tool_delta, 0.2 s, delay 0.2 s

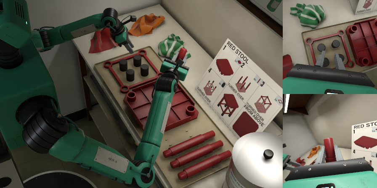R 171 1112 1280, 36 5 93, 91 18 -36, 29. L -52 1228 1477, 46 89 1, 4 0 -100, 32. Base. Camera 1378, 0 73 69, 100 0 0

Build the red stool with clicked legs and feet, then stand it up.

R516460531520528492471 L500500500500500500500 B500500500
